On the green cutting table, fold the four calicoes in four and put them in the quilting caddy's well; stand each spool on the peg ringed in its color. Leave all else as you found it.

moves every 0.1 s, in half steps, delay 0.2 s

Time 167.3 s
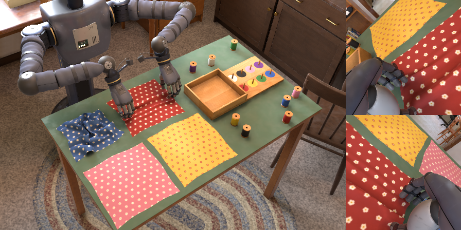C548 R462818535499600500563501422047t515516624i521577625m504578625r488578622l472580609e371775526 L506819566499600501448498586047t515484624i522423626m504422625r487422622l472420610e528775660

hold
hold
hold
R499506502501500498500 L500506500498500499500
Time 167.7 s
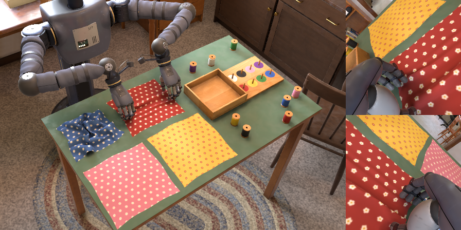C548 R463820534499600500563500422047t515516624i521577625m504578625r488578622l472580609e371776526 L507821565499600501448498586047t515484624i522423626m504422625r487422622l472420610e528776660

R499512502 L500510500
R500516500 L500512500498500499500
R500516500 L500510500
R500512500 L500508500
hold
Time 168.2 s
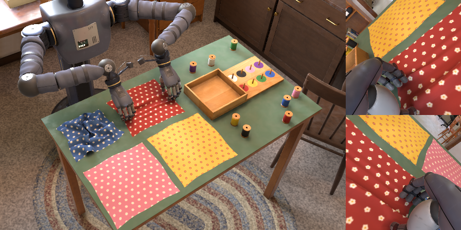C548 R462821535500600500563500422047t515516624i521577625m504578625r488578622l472580609e370777526 L506822565500600500448499586047t515484624i522423626m504422625r487422622l472420610e528776661

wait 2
L500504500
R500504500
L500506500
R500506500
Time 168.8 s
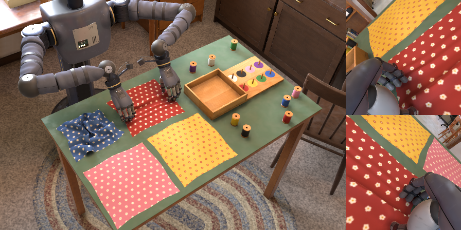C548 R462823534500600500563500422047t515516624i521577625m504578625r488578622l472580609e370777526 L506823565500600500448500586047t515484624i522423626m504422625r487422622l472420610e528777661

hold
L502506501i499499499
R502504501t501504500i500498500m500499500r500494500l500494500 Lt500496500i499503499m500501500r500507500l500507500
R502506501t501509499i500496499m500498499 L500506500500498500500t501492499i500505499m500502499
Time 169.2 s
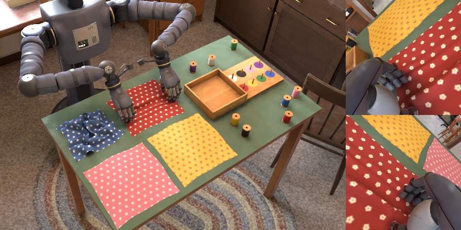C548 R462823534500600500563500422047t515516624i521577625m504578625r488578622l472580609e370778526 L506823565500600500448500586047t515484624i521423626m504422625r487422622l472420610e528777661

Rt501514498i500493499m500496499r500495500 L500506500t501487498i500508499m500503499
R500506500i500494499r500497500l501498500 L500506500500500500500t501487498i500507499m500504499
Rt500505500m500497500r500497500l501498500 Lt500493499i500505500m500503500r500502500l500502500
R500506500t500499501r500497500l500496500 L502506501t500499501m500503501r500503500l500503500
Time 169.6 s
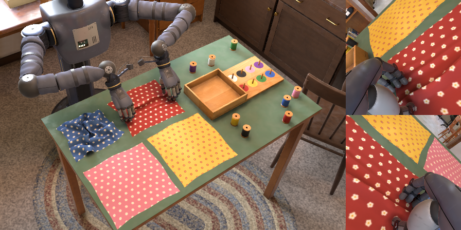C548 R463824534500600500563500422036t515524623i521573625m504576624r488573622l472574609e370778526 L506824565500600499448500585036t516477623i521427625m504424624r487428622l472427610e528777660

Rt500497501i500499501m500498501r500497500 Lt499503501i500501501r500504500l500504500
Rr500497500l500497500 L500508500t499503501r500504500
Rt500496501r500499500 Lt500503500r500502500
R503508499t499496501i500502500m500501500r500502500l500502500 Lt500505501i500498500m500499500r500498500l500497500
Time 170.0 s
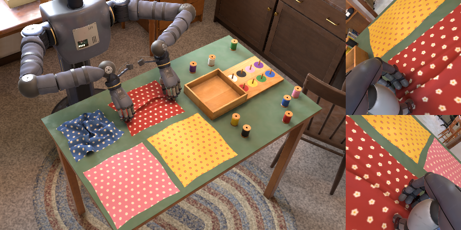C548 R463824534501600500563500422028t516528623i521570625m504573625r488569622l472571609e370778526 L507824565500600499448501585027t516471623i521432625m504428625r487432622l472430610e528777661

Rt499494501i500503500r500506500l500506500 L503508499t500507501i500495500m500498500r500493500l500494500
Rt500494500i500504500r500506500l500506500 Lt500507501r500493500l500493500
Rt500493500i501504500m500501500 Lt499508501i500495500
R500506500t500493501m500501501 L500510500t499507501i500496501m500499501
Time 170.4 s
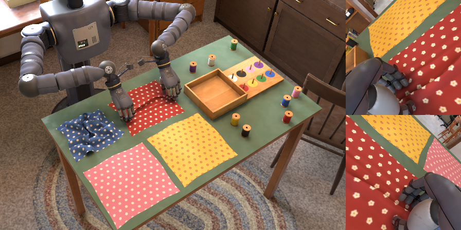C548 R463824534501600500563500422031t515526624i521571625m504573625r488570622l472572610e370778526 L507824565500600499448501585030t516474623i521430625m504428625r487430622l472428610e528777661

Rt500501500i501500500r500494500l500495500 Lt500500501i500500501r500505500l500505500
R501506498t500509499i500496500m500499500 Lt500493500i500504500m500501500
Rt501517497i499491499m500496499 L503510499t501487498i500507499m500503499
Rt502519495i499490498m500495498 Lt501487497i500507498m500504499r500503500l501503500
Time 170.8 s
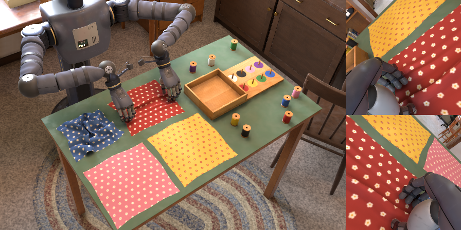C548 R463823534500600500563500422037t515521624i522573625m504573625r488571622l472573610e370778526 L507823565500600499448501585036t515477624i521426626m504427625r487429622l472427610e528777660

R503506497t502518495i499489498m500494499r500498500l500498500 Lt501487497i500507499m500505499r500503500l501503500
Rt501509498i500494499r500497500l500496500 Lt500495499i500504500m500503500r500503500
Rt499499502i500499501r500497500 L500508500t500501501i500501501l500502500
R500506500t499493503m500499501r500496500l500496500 L500510500t500504502r500503500l500503500
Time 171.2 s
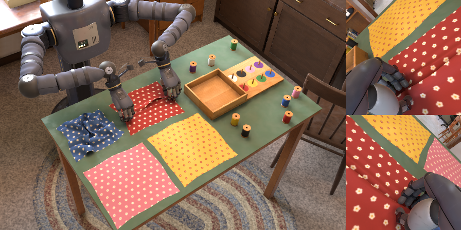C548 R463824534500600500563500422006t517543619i520561623m504567623r488567622l472570610e370778526 L507824565500600499448501585015t516463621i521434624m504431624r487433622l473431610e528777660

Rt499492503i500502501r500496500l500496500 L500512500t500505502
Rt499494502m500499501 Lr500503500l500503500
Rt499495502i500503501r500498500 Lt499504501m500501501
Rt499495502m500500501l501499500
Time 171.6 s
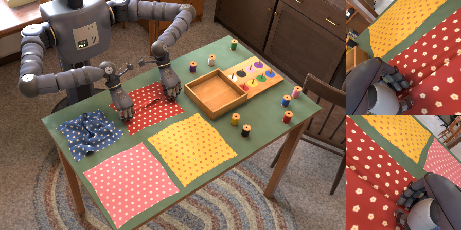C548 R463824534501600500563500422010t516538622i520561624m504566624r488562622l472564610e370778526 L507824565500600499448501585016t516465623i521435624m504432624r487436622l473434610e528777660

Rt499495502 Lt499505501i500498501
R503508499t499493502i501503501m500502501r500503500l500503500 L500512500t499506501m500499501r500497500l500498500
Rt499490502i501504501r500506500l500506500 Lt499507501i500497500r500495500l500495500
R501508498t499490502i500505501m500503501r500507500l500507500 Lt500507501i500497500r500494500l500494500
R501508498t500489501 Lt500507501
Rt500490501i500504500m500503500 Lt500507502i501498501
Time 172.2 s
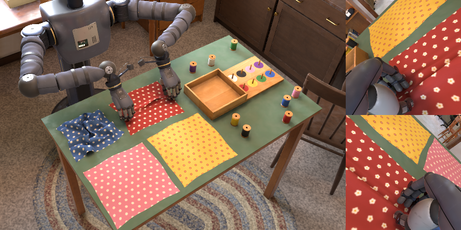C548 R463824534501600500563500422015t515535623i521564625m504565625r488564622l472566610e371778526 L507824565500600499448501585020t515469623i521435625m504433625r487435622l473433610e528777660

R501508498t500490501i500504500 Lt500507502i501498501m500498501
R501506498m500503500 L500512500t500508502
Rt500502500i500499500m500499500r500494500l500494500 Lt500501500i499500500m500501500r500507500l500506500
R503508499t501514497i500492498m500496499 L502512501t500494498i500503499m500502499
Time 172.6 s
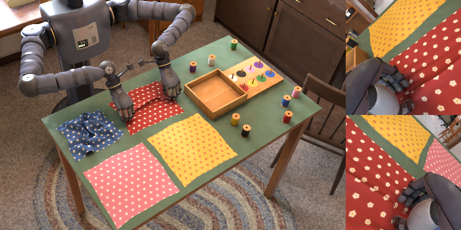C548 R463823534500600500563500422026t515527624i521568625m504568625r488568622l473571610e371778526 L507823564500600499448501585023t515470624i521433625m504433625r487431622l473429610e528777660

Rt502525493i500487497m500493498 Lt501489497i500506499m500503499
R503506497t503527490i500486496m500493498 L503510499m500503499
Rt502519492i500490497m500494499r500498500l500498500 L501510498t501486495i499508498m500504499
R501504498t501510496r500497500l500497500 L500510500t502483494i499510497m500506499r500501500l500502500
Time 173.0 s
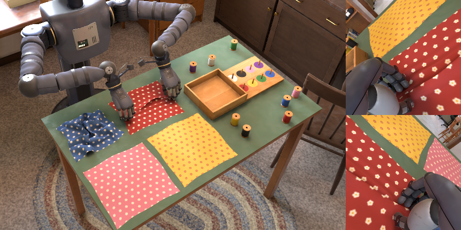C548 R463824534500600500563500422017t515533623i521564624m504566624r488563622l472565610e371778526 L507824564500600499448501585020t515469623i521434625m504434625r487437622l472434610e528777660

R501506498t501506498i499494499 Lt501488496i500507498m500504499
Rt500502500i499495499m500498500r500497500l500497500 Lt501495499i500504499m500502500r500502500l500503500
Rt500498502i499497500m500499501 Lt500500501i500503500r500503500l500503500
Rt499496502i500499500m500500501r500498500l500497500 Lt500503502i500502500m500500501
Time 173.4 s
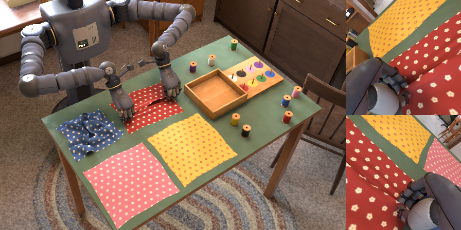C548 R463824534500600500563500422000t517545619i521559623m504560623r488560622l472562610e371778526 L507824564500600499448501585000t516454619i521440623m504440623r487439622l472437610e528778660

Rt500496502r500498500 Lr500502500l500502500
Rt500496502i500500501r500498500l500498500 L501510498t500503501i500501500r500502500
R501506498t500501500i500498500m500499500 L501508498t500497499i500503500m500501500l500502500
Rt500506498i500496499m500498500r500499500 L501508498t500494498i500504499m500502500
R503508497t501514494i500492497m500495499r500499500l500499500 Lt501486494i500508497m500504499
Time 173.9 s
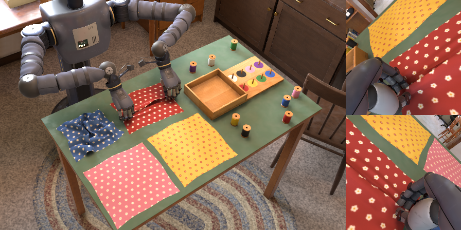C548 R463824534501600500563500422003t516540622i521557624m504559624r488557622l472559610e371778526 L507824564500600499448501585001t516457621i521441624m504441624r487442622l472440610e528778660

R503506497t503521490i500489496m501494498 L501510496t503481491i499511496m500505498r500501500
R503506497t503521490i499488496r500499500 Lt503481491i499512496m500505498
Rt502522490m500495498r500499500l500499500 L503508497t503481491l500501500
Ri499487495m500494498r500498500l500498500 L503510497i500513496r500501500
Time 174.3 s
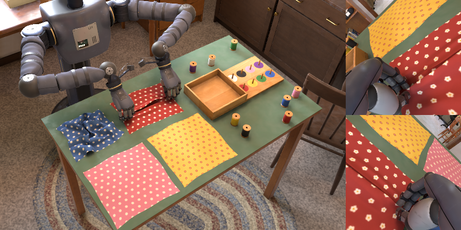C548 R464824533500600500563500422000t516542622i521556624m504557624r488556622l472557610e371778526 L507824564500600499448501585000t515455621i521442624m504443623r487443622l472442610e528778660

Rt503523489 Lt503480490m501505498r500502500l500502500
Ri500486495m501493498r500498500l500498500 Li499514495
Rm500493497 Lt503479490r500502500
Rt502524488i499485494 Ll500501500
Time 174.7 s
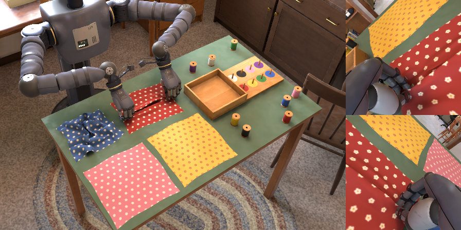C548 R464824533501600500563500422000t516542622i521556624m504557624r488553622l472555610e371778526 L508824563500600499448501585000t516455621i522443624m504445623r488445622l472443610e528778659

Rm500492497r500499500l501499500 Lm500505498
Lt503479489
Ri497485494r500499500 Li499515494
Rt503523489 Lm500506498
Rr500499500l500499500
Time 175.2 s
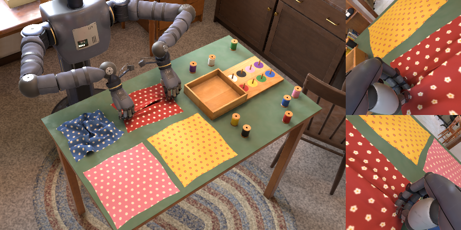C548 R464824533501600500563499422000t516544622i523556625m504553624r488552622l473554610e371778526 L508824563500600499448501585000t515455622i521443625m504445623r488447622l472444610e528778659

Lt503478489l500501500
Rt504523488i499483493 Lr500501500
hold
Rt504524488
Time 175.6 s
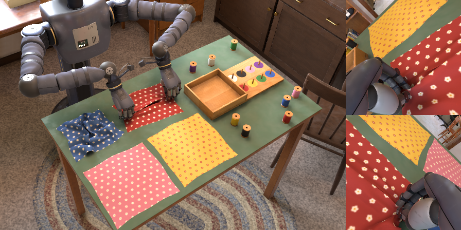C548 R464823533501600500563499422000t515544622i521557625m504553624r488551622l473553610e371778526 L508824563500600499448501585000t515455622i521443625m504445624r488447622l472445610e528778659

R501506498 L503508499
R501504498 L503506499
R501500498m501494497r500499500 L503502499
R501496498l500499500 L500498500
R501492498 L500494500
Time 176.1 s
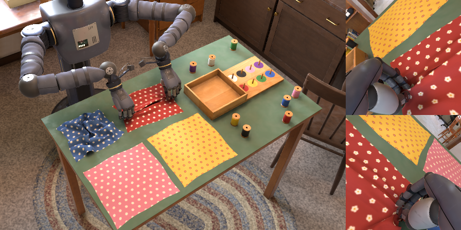C548 R464823533501600500563500422000t515544622i521557625m504553624r488551622l473553610e371778526 L508824563500600499448501585000t515455622i521443625m504445624r488448622l472445610e528778659

R500490500 L500490500
R500488500 L501488498i499516494
R502486501 L501486498
R502484501 L500484500m501506498l501501500
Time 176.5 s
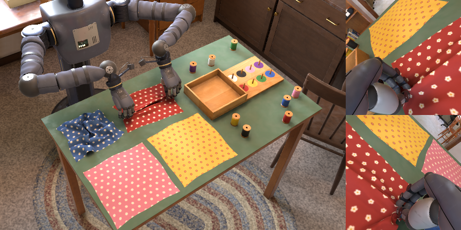C548 R464822533500600500563500422000t515544622i521557625m504553624r488550622l473552610e371777526 L508822563500600500448500585000t515454622i521442625m504446624r488448622l472445610e528777659

R500484500 L500484500t503478489r500501500
R500482500 L500484500
R500484500 L500484500i497516493
R500486500 L500484500i497517493m500506497r500501500l500501500
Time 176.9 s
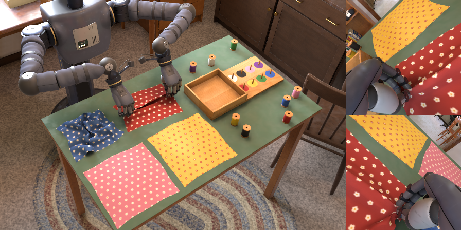C548 R464817533500600500563500422000t515544622i521557625m504553624r488550622l473552610e371775526 L508818563500600500448500585000t516454622i523443625m504446624r488448622l473446610e528776659

R500488500 L500488500
hold
hold
hold
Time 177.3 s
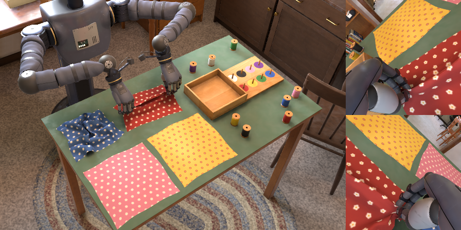C548 R464814533500600500563500422000t515544622i521557625m504553624r488550622l473552610e371773526 L508815563500600500448500585000t515454622i521442625m504446624r488449622l473447610e528774659

hold
R500502500
R500498500 L500498500
R500492500 L502492501
R500486500 L502486501
R500482500 L500482500
